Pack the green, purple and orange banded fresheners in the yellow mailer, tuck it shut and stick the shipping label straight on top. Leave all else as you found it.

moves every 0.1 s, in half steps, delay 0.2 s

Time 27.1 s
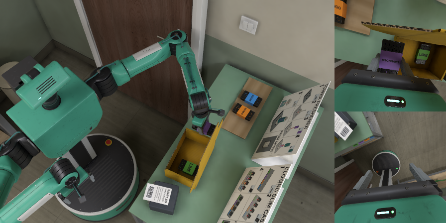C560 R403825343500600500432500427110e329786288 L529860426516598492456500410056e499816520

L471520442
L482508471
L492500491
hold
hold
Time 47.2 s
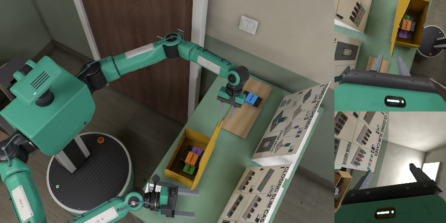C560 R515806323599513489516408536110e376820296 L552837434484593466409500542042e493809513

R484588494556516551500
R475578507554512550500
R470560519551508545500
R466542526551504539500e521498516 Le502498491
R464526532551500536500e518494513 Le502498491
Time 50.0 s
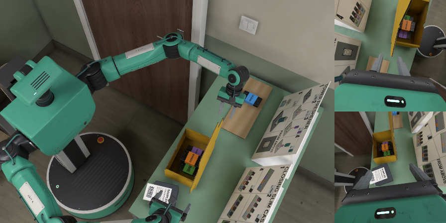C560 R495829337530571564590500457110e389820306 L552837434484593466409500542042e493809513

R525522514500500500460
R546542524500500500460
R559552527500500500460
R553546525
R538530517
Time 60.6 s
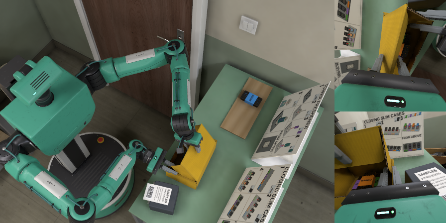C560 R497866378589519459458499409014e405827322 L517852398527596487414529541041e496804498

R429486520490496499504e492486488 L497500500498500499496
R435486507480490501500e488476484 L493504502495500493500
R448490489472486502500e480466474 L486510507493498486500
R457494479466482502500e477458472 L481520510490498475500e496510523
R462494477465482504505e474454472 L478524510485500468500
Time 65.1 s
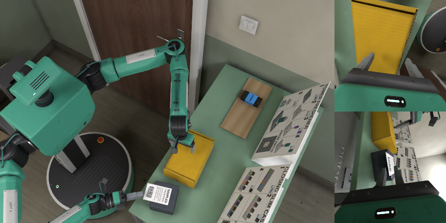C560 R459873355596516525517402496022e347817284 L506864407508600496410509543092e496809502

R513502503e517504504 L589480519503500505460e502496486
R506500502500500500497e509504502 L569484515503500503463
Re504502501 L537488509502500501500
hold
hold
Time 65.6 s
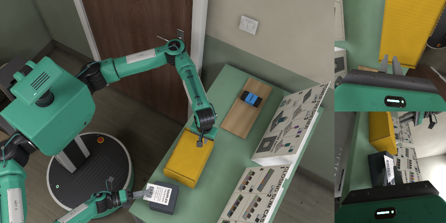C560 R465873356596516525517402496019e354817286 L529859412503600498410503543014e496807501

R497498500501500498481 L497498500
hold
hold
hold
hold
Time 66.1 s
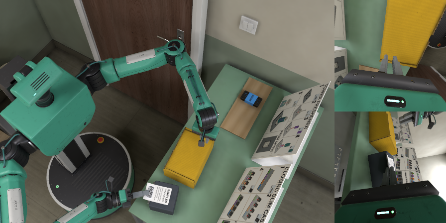C560 R465873356596515525517402496000e354818286 L529859412502600498410503543014e496808501

hold
R500484500
R504468498
R510448498
R513436501e502452507
R523432520500502500500e528438519
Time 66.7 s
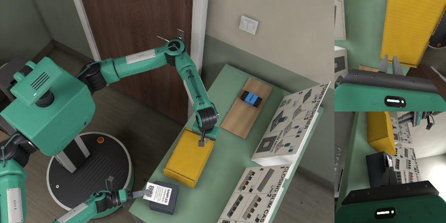C560 R465870356596515525517401496000e354816286 L530859412503600498410503543014e496808501

R538440541500506500500e562440533
R556460567500508500500e596450552
R564478582500510500500
R566494592500512500500
R566496592500514500500e618492581
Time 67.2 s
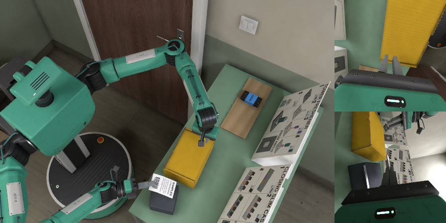C560 R474856363596515522517402495000e364801293 L529858412503600498410503543014e496808501

R564502593500512500500e611500586
R564502593500512500500e603504592
R563504592500512500500e593510594
R563502589500512500500e583512596
R552502574500510500500e565516583
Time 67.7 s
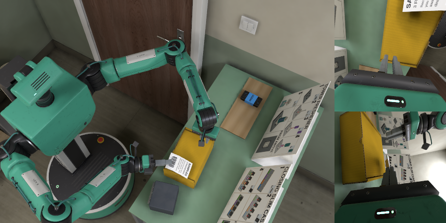C560 R492856387598516512517402494000e393799314 L530859413503600498410503543014e496808501

R538500557501506498500e545514564
R519498530501504498500e524510534
hold
hold
hold
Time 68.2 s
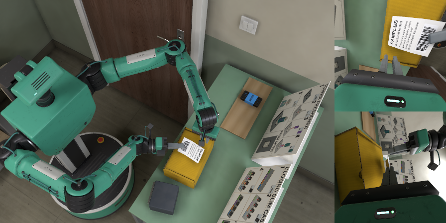C560 R505857405599515504516402492000e408801333 L530859413503600498410503543014e496808501

hold
hold
R496498499
hold
hold
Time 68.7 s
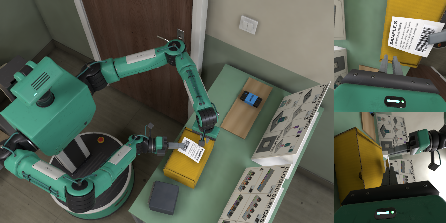C560 R505857405599515504516402492000e408801333 L530859413503600498410503543014e496808501

hold
R496508499 L492500488
R494522500 L484504473
R493538499 L477510453
R494546500 L473514442501502498500
R494538500e509528505 L471522442
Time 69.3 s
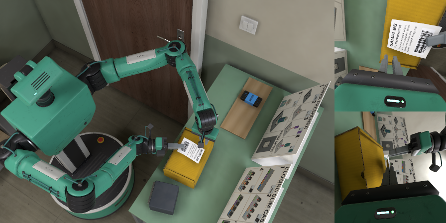C560 R504859405599515504516402492000e409803333 L528859410503600498410503543014e496808499

R496522502 L472528449
R496508502 L479534466
L487534481e503512479
L492530493e502510489
L494518498e501508496
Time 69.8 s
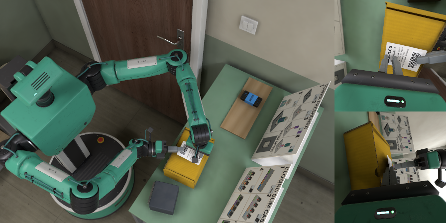C560 R503867405599515504516402492000e410809333 L523866397503600499410503544014e498810488

L497510500
L497510500
R497498500500500500500
hold
R497498500500500500510
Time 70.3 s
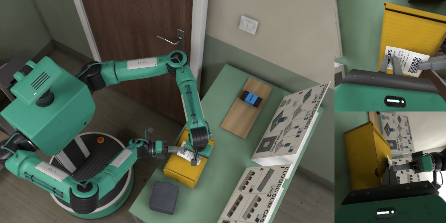C560 R504867405599515504516402492000e410809333 L522869396504600499410504543014e498811487

R497494500500500500509
R496490499
R484488497
R466490497
R441486491
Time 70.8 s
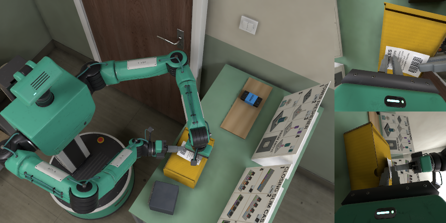C560 R503867405599516504516402492008e410809333 L522869396504600499410504543014e498811487

R425480482e474476466 L497508500
R415474466e461468453 L496494499
R413470453e452468445 L490480502
R426472454e454472449 L463478515
R447478467e465480464 L438490528499500502500
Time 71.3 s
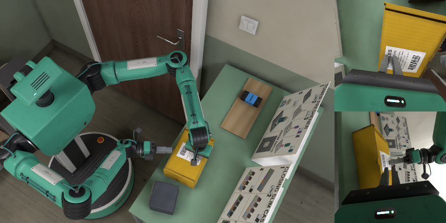C560 R488863401599516504516402492008e404804326 L522869396503600499410504544014e498811487

R473488485 L451514526
R490494496500500500527 L481528513
L499524502
hold
R500500497 L498510499
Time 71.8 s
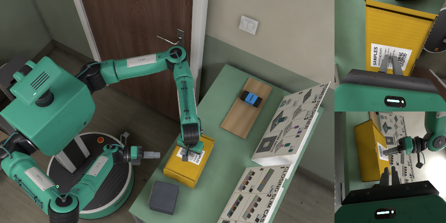C560 R477858394599516504516402492009e397799318 L513870400503600498410504544014e498811493

R500500497500500500525 L498508499
L498494499
L493480502
R497498500 L466480515
L438490528
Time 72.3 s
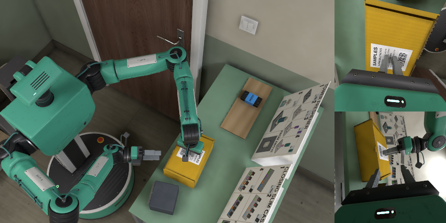C560 R477858394599516504516402492060e397799318 L513870400503600499410503544014e498811493

L449512525e497502521
L478526510
L496522499
hold
hold
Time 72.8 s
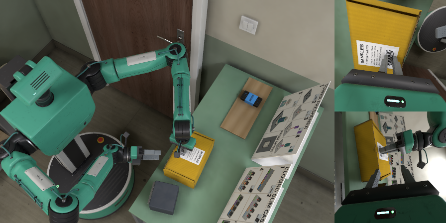C560 R477858394599516504516402492060e397799318 L505870405503600498410504544014e497811498

L498510499
hold
R500498497
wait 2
R498500499
hold
L498506499502500501512
L500490503
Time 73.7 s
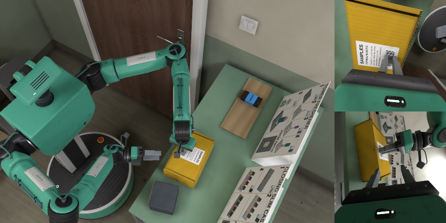C560 R477858394599516504516402492060e397799318 L505870405503600498410504543014e497811498

L504468511500500500525
L511438533
L517420557498500499523
L522418575e480476562
L525424578
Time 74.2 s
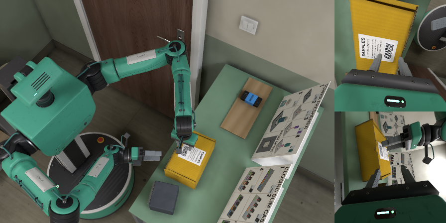C560 R478859393599516504516402492060e397799317 L507862409503600499410503543059e496809501

L523440565
L516458546
L506476524
hold
R497498500
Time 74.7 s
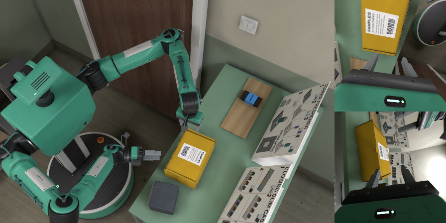C560 R478858394599516504516402492060e396799317 L513847425503600498410504543070e491805515

hold
hold
hold
hold
hold
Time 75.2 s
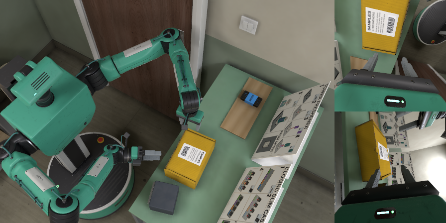C560 R478858394599516504516402492060e397799318 L513847426503600499410503543070e491805516

hold
hold
hold
hold
hold
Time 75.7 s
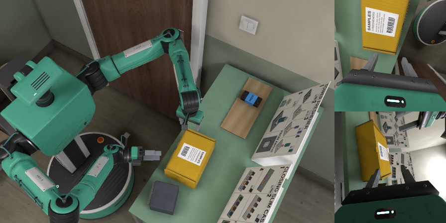C560 R478858394599516504516402492060e397799318 L513847426503600499410503543070e491805516

done
